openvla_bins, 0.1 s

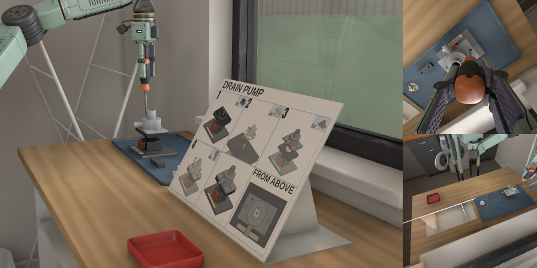R -173 -193 1562, -1 98 22, 24 -21 95, 31. Base. Camera 403, 0 -98 -22

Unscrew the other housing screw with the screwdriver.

127 128 128 128 171 138 1 128 128 128
